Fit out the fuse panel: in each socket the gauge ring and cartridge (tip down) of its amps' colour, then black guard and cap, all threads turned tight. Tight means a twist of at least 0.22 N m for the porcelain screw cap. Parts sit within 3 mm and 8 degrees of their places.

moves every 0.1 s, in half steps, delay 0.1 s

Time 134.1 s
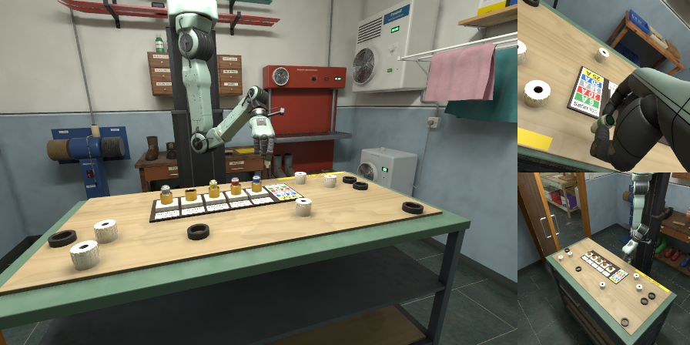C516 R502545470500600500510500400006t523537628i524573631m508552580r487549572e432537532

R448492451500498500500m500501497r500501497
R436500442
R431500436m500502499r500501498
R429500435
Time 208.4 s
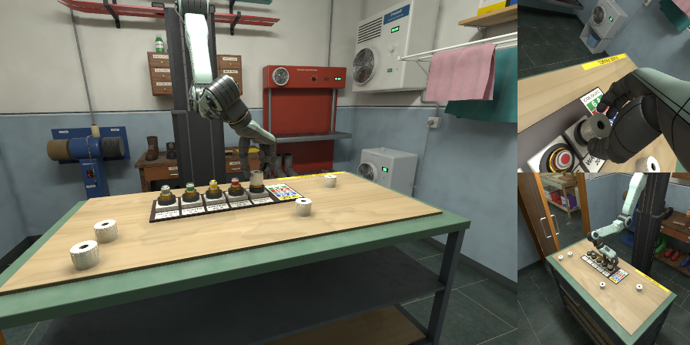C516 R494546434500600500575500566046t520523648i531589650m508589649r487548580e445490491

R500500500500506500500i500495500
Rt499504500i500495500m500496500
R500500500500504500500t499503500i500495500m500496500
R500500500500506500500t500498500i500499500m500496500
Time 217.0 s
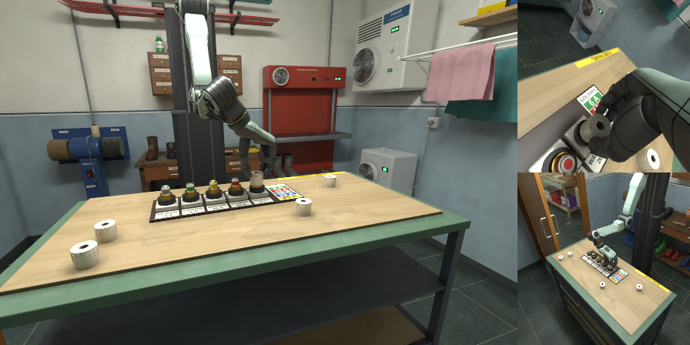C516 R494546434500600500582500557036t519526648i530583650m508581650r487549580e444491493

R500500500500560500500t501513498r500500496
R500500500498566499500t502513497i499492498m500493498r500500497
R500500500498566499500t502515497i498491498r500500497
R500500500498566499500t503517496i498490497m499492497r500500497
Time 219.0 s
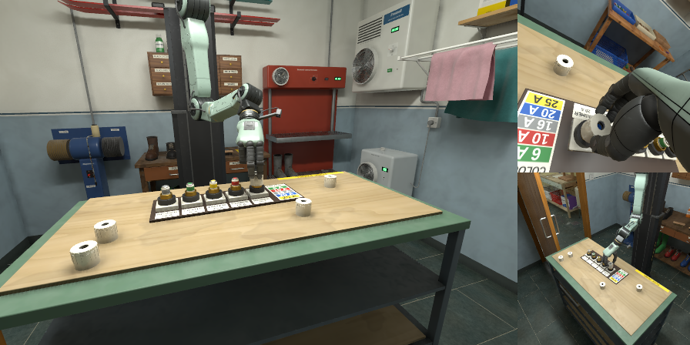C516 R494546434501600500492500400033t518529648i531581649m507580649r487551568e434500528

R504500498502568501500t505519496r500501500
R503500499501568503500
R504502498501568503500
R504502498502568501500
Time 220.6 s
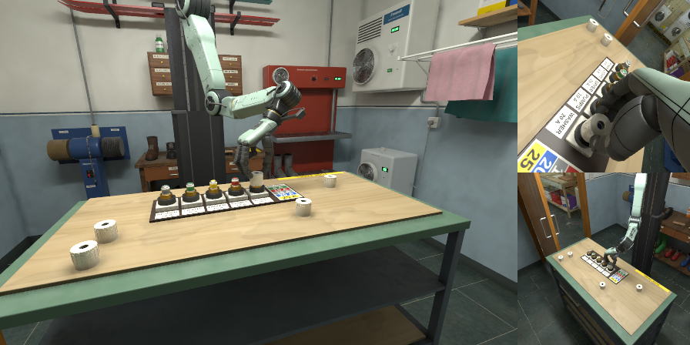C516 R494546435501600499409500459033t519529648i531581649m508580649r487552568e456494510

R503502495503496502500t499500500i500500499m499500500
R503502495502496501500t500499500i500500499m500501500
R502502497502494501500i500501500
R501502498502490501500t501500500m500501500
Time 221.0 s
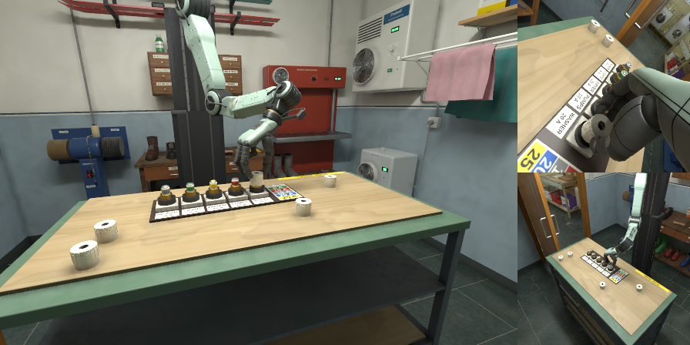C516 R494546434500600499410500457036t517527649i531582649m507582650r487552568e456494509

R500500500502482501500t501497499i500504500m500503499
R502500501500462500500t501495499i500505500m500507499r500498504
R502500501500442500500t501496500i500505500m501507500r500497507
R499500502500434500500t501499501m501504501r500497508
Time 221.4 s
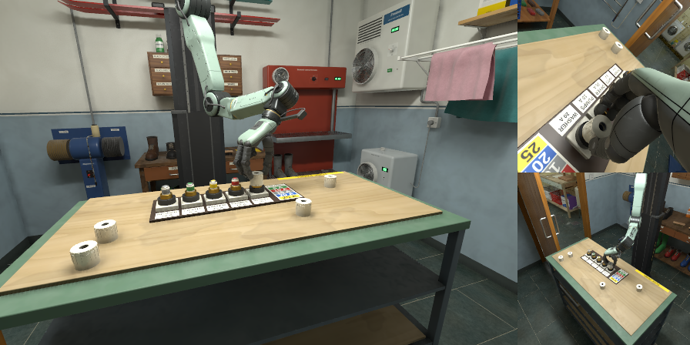C516 R494546434500600500418500442042t518524648i531586649m507586649r487551568e453495513

R497500501500432500500r500499507
R499502502500430500500m500499500r500500505
R499502502500432500500
R497500501500432500500
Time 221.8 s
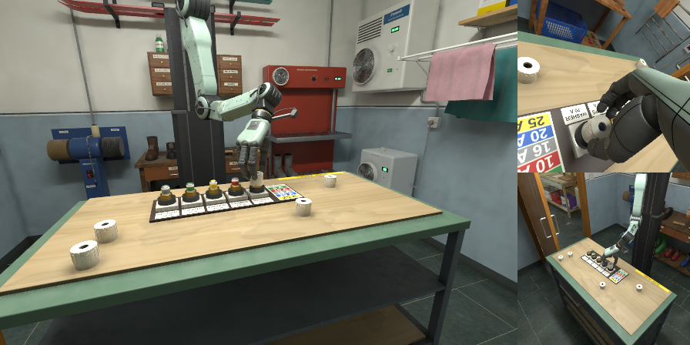C516 R494546434500600500458500409047t519523649i531588650m508590650r487548578e441499522

R497500501500432500500r500500501
R499502502499438497500
R500502500499442497500
R500500500500444500500
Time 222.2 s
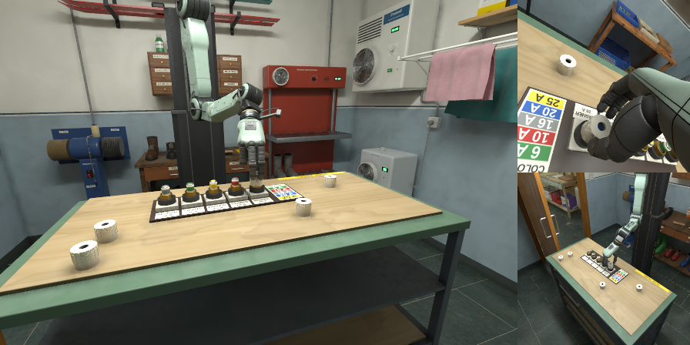C516 R494546434500600500507500400046t519523649i531588650m508589650r487548580e433500530

R500502500500446500500
R498500499501446498500
R498500499501446498500
R500500500500446500500
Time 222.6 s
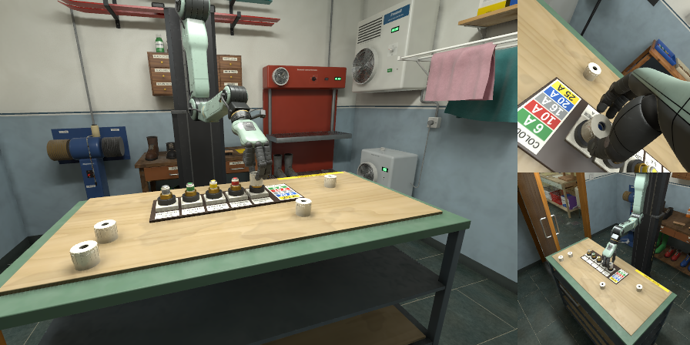C516 R494547434500600500548500412046t519523649i531588650m508589650r487548580e431500531

R500500500500444500500
R500500500500442500500
R498500499500440500500
R498502499502436501500
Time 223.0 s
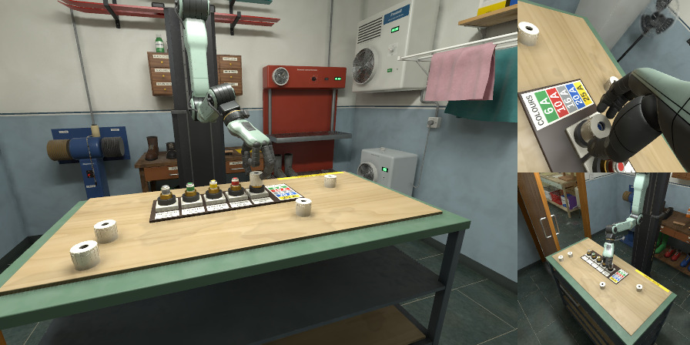C516 R494546434500600500580500441046t519523649i531588650m508589650r487548580e433499527

R498500499502434501500
R500500500502432501500
R500500500502432501500
R500500500502432501500
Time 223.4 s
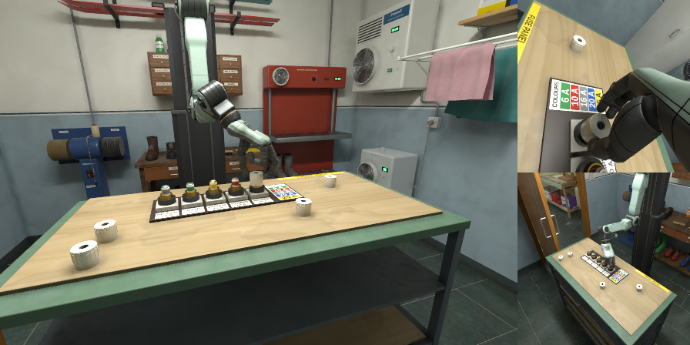C516 R494546434500600499599500487046t519523649i531588650m508589650r487548580e437498514

R500500500502432501500
R500500500502432501500
R500500500502438501500
R500500500502450501500
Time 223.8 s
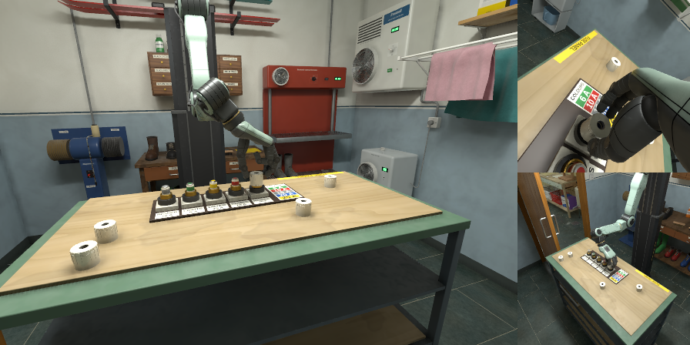C516 R494546434500600499592500539046t519523649i531588650m508589650r487548580e441494499

R500500500502466501500
R500500500502484501500
hold
hold
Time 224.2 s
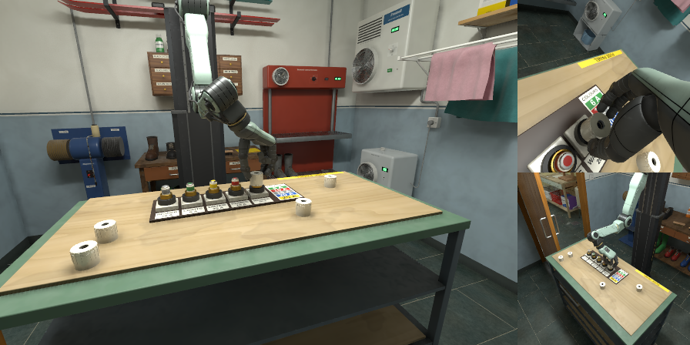C516 R494547434500600500578500562046t519523649i531588650m508589650r487548580e445490492

R500500500500502500500t500504499i500498500m500497500
R500500500500504500500t500506499i500496500m500495500
R500500500500504500500t500505500
R500500500500504500500t500503500i500496500m500495500
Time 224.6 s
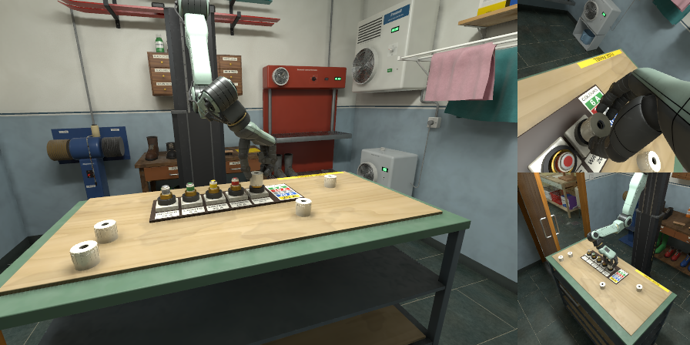C516 R494547434500600500579500561039t519527648i531586650m508585650r487548580e445490492

R500500500500504500500t500498500i500496500m500495500
R500500500500506500500m500495500
R500500500500514500500t501505499i499500500m500499499
R498500499499524502500t501513498i499497499m500496498r500500497
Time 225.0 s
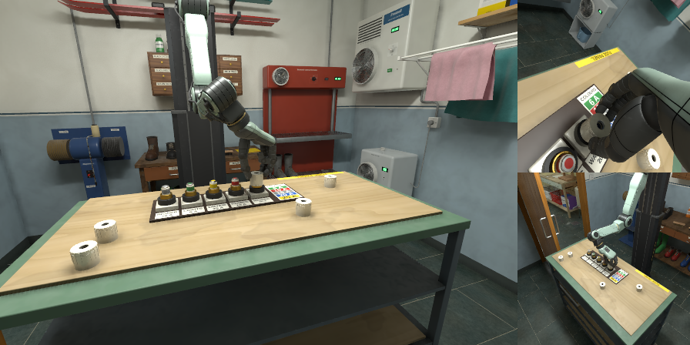C516 R494546434500600500582500557037t519526648i531583650m508582650r487548580e444491493

R497500501499544502500t502519496i499493498m500493497r500500496
R499500502500562500500t502518496i499491498m500492497
R501500503498572499500t502518496i499491498m499491497r500500497
R502500501498574499500r500500497
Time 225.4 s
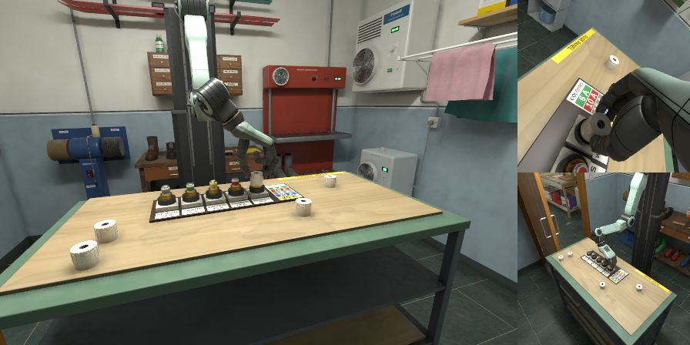C516 R494547434499600501597501523033t519529648i531583649m508581649r487548576e441494501

R502500501498572499500r500500497
R502500501498572499500r500501497
R502500501498570499500r500501497
R502500501498568499500
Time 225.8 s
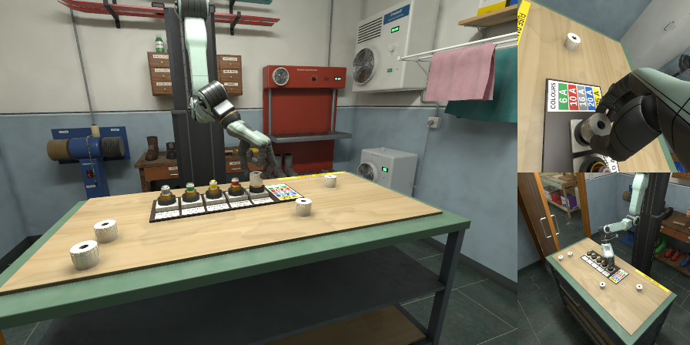C516 R494547434500600501594500467033t518529648i531582649m507581649r487549572e436498517

R503500499498564499500m500493498r500501497
R503500499500558500500
R503500499499556502500
R503500499497554501500t504518496r500502498
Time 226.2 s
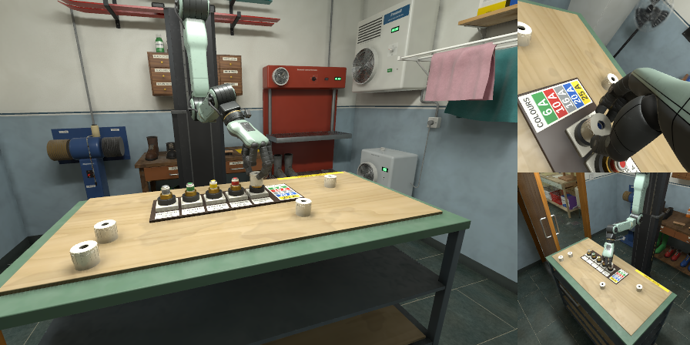C516 R494547434500600501569501428033t518529648i531582649m507581649r487550569e433500528

R503500499498554499500
R503500499500554500500
R503500499499554502500
R504500498499554502500
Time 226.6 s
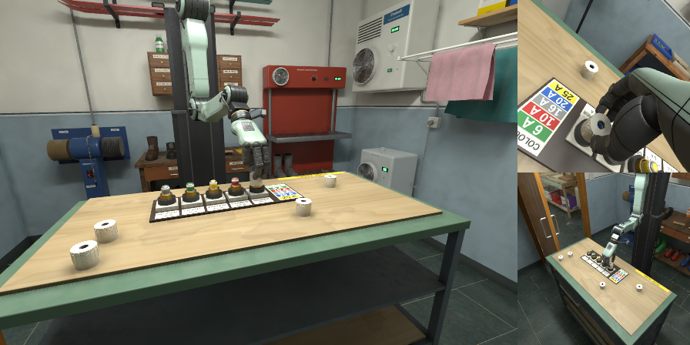C516 R494547434500600501534501406033t518529648i531582649m507581649r487552567e431500532

R504500498499556502500
R504500498499558502500
R504500498500562500500
R504500498500568500500
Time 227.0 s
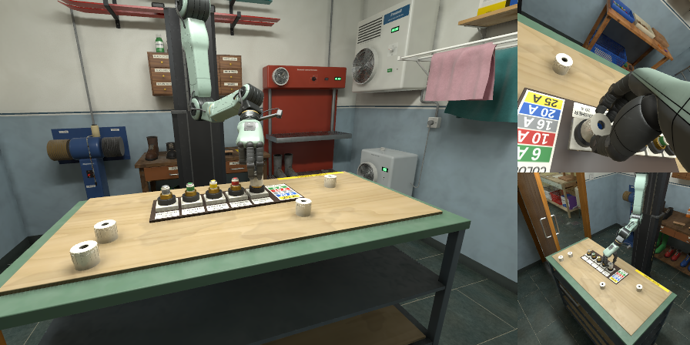C516 R494547434500600500490500400033t518529648i531582649m507581649r487552567e434500529

R504500498501572503500
R504500498501574503500
R504500498502574501500
R502500497502574501500
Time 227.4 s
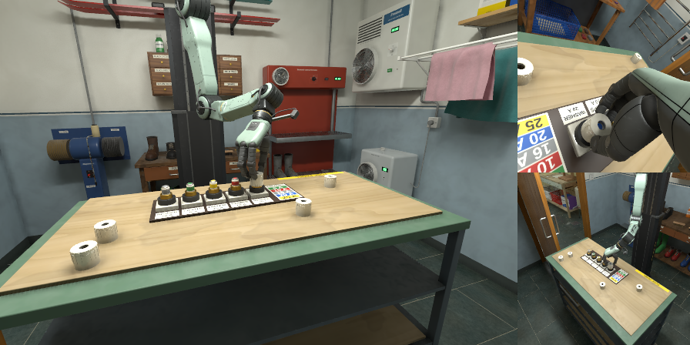C516 R494547434501600500440500420033t518529648i531582649m507581649r487552567e444498520

R502498497501566503500
R502498497501554503500t505519496
R502500497502536501500
R502498497502516501500
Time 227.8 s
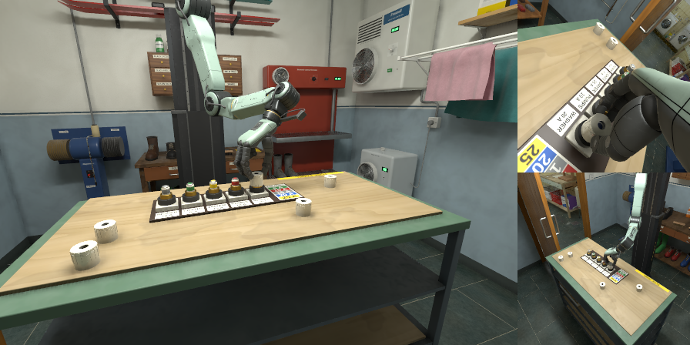C516 R494547434500600500411500455033t517529648i531581649m507581649r487552567e455494511

hold
hold
R500500500500500500500
hold
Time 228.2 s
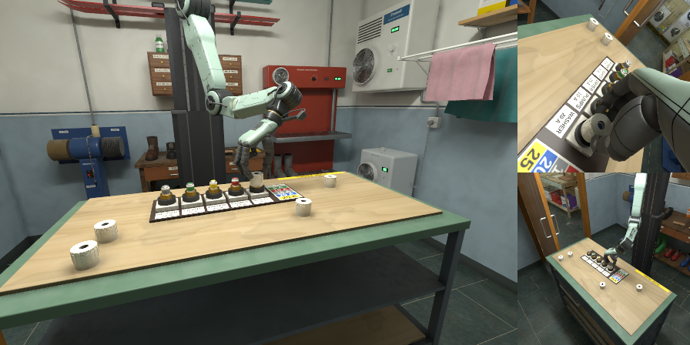C516 R494547434500600500409500459033t517529648i531581649m507581649r487552567e457493509

hold
hold
R500500500500500500500
hold
hold
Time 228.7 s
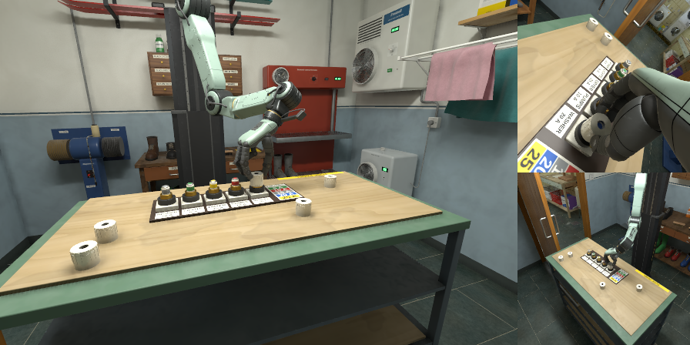C516 R494547435501600500409500459033t518529648i531582649m507581649r487552567e456494509

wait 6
R502500497500498500500t503511498i499495499m500496499
R501500494500496500500t500502500i500499500m500499500
R500500496500496500500t500499500i500501500m500501500
R502500497500496500500
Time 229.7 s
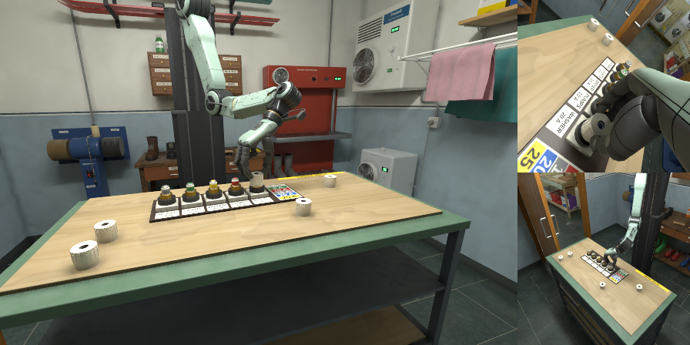C516 R494547434500600500409500457034t518528649i531582650m507581650r487552567e456494509

R502500497500492500500t501500500i500501500m500501500
R501500498500484500500t501500500i500501500m500501500
R501500498500464500500t501496500i500504500m500504500
R500500500500442500500t501495500i500505500m501507500r500498505
